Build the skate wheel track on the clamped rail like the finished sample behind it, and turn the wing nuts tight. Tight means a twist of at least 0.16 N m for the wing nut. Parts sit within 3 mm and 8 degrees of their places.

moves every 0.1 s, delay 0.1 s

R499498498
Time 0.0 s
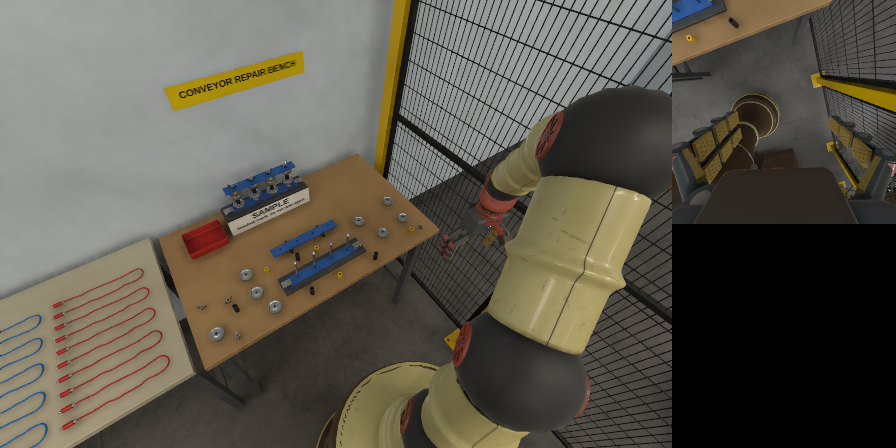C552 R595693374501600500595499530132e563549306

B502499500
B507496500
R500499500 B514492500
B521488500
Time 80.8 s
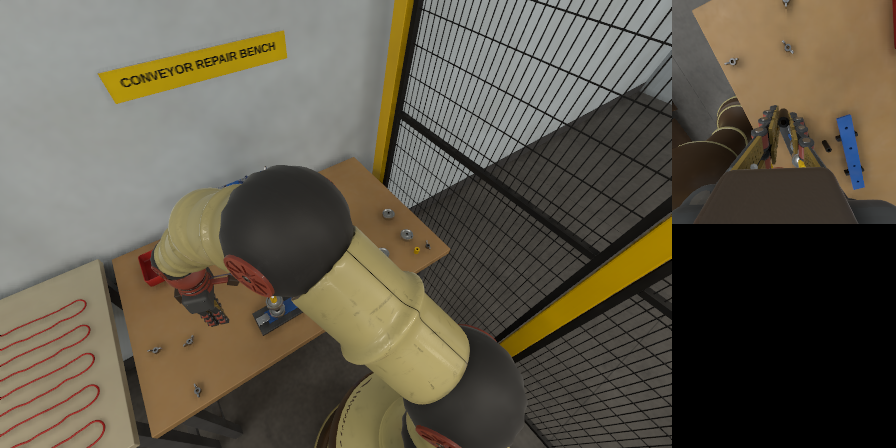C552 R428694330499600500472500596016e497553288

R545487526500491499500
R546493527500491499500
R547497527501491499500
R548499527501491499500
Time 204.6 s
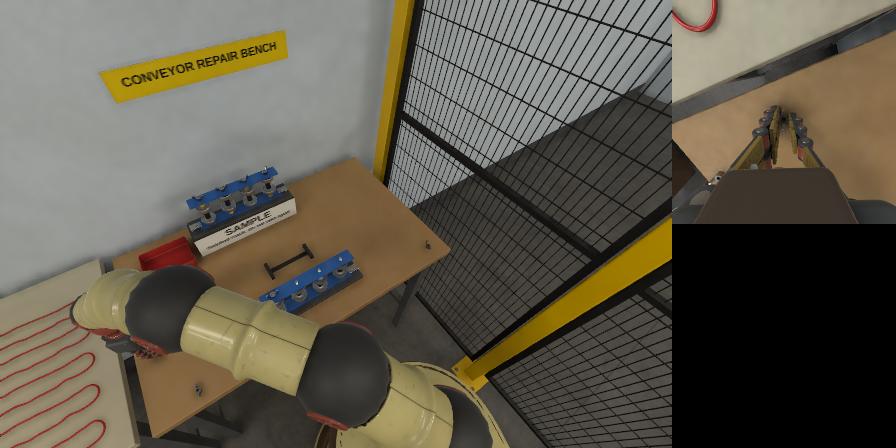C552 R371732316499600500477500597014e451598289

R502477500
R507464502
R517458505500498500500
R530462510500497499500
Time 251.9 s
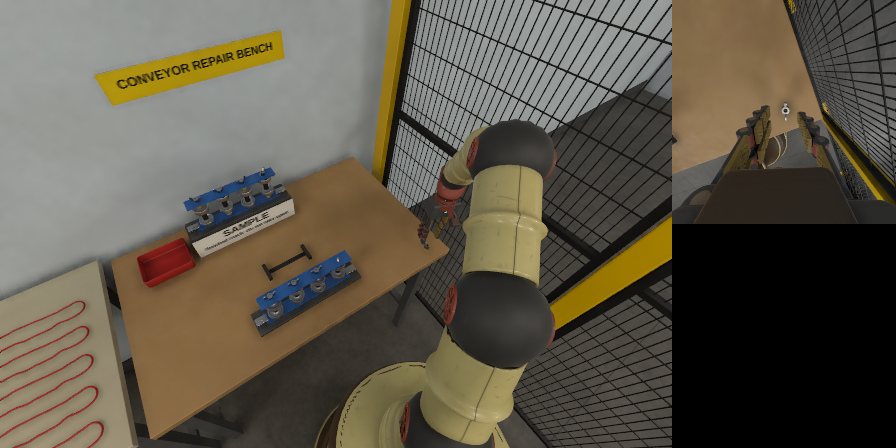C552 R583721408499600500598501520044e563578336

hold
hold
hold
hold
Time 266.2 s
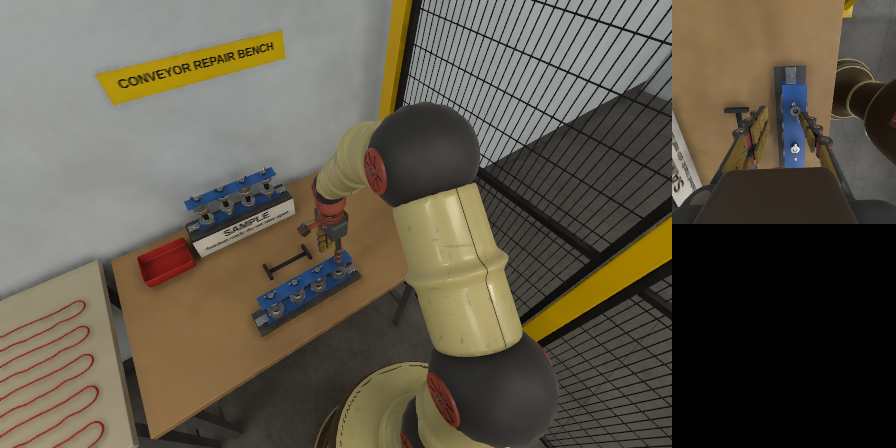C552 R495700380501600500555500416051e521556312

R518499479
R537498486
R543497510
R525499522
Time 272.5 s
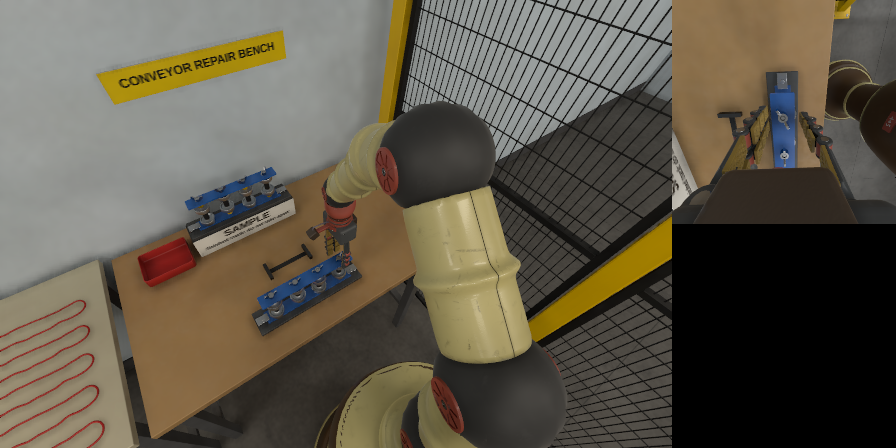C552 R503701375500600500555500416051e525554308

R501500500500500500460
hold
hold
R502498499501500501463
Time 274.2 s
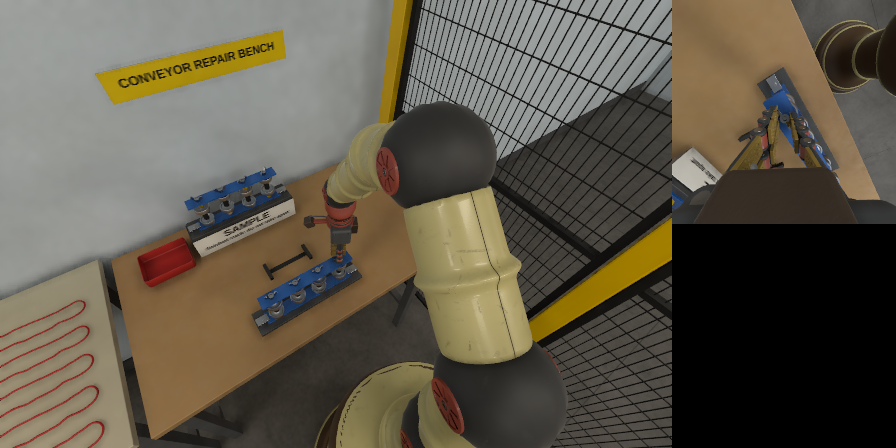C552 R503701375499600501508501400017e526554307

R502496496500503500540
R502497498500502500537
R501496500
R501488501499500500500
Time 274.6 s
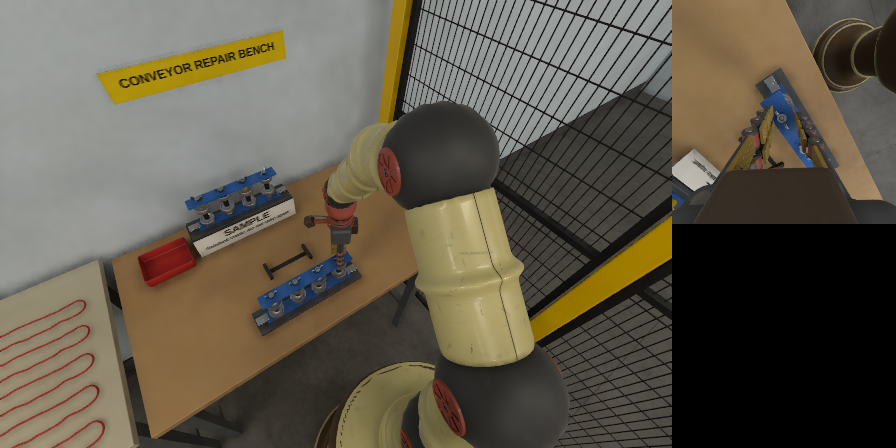C552 R503700375499600501505501400038e526553307

R501476500
R501464499
R501456499
R501454499
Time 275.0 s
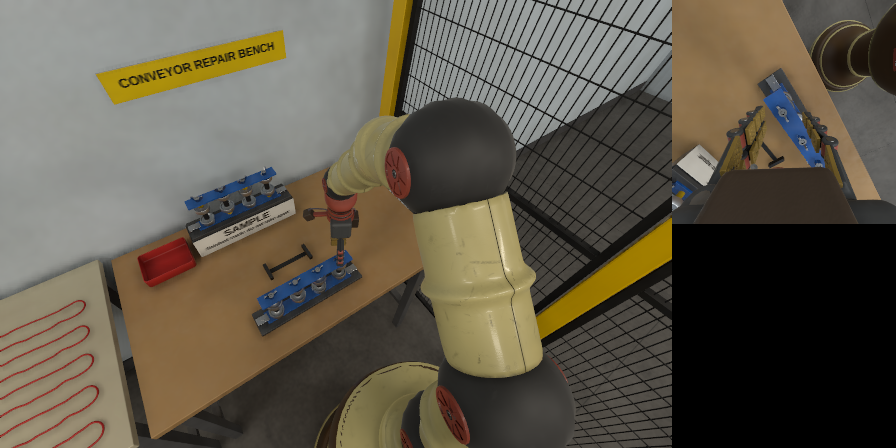C552 R503691375499600500505500400060e527550302

R501458500
R501467500
R501476500
R502486500
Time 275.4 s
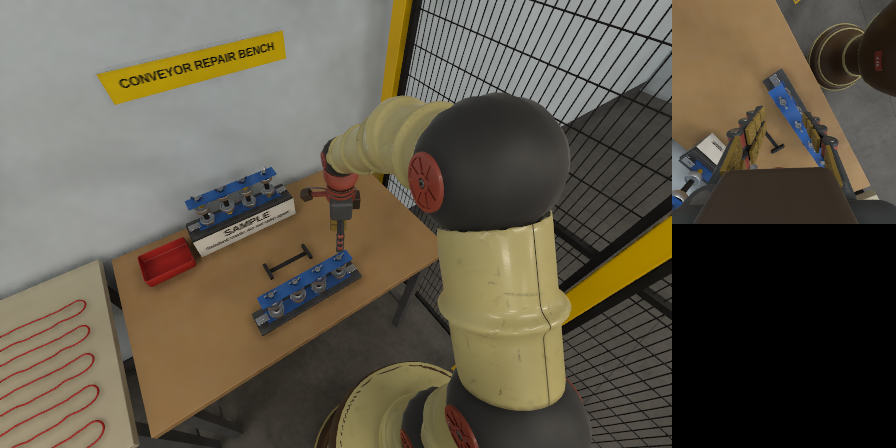C552 R503674376499600501505501400060e530544294

hold
hold
R501499499
hold
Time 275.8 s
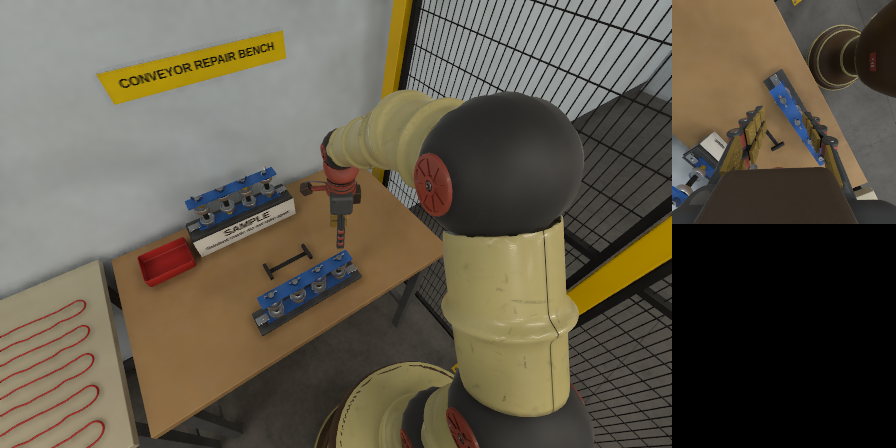C552 R503671375500600500505500400060e531543292

hold
hold
hold
hold
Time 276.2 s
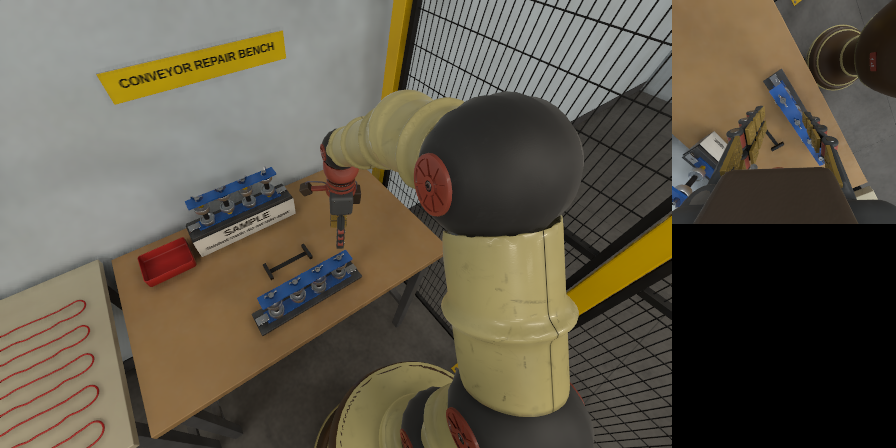C552 R503671375500600500505500400060e531543292

hold
hold
hold
hold
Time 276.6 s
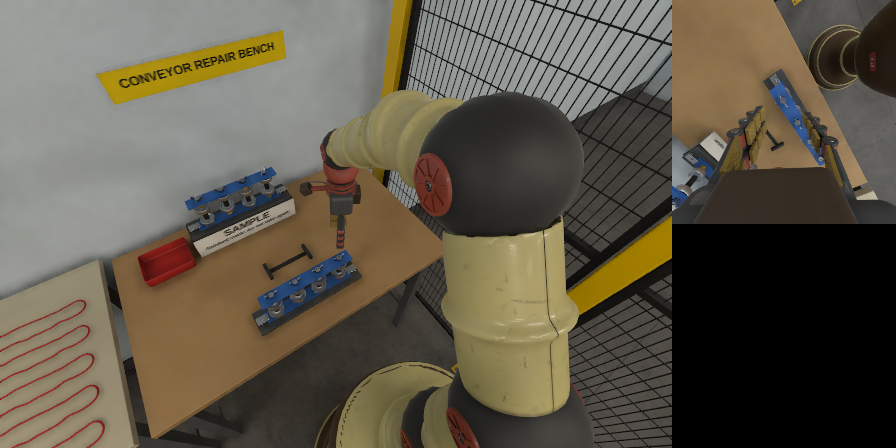C552 R503671375500600500505500400060e531543292

done
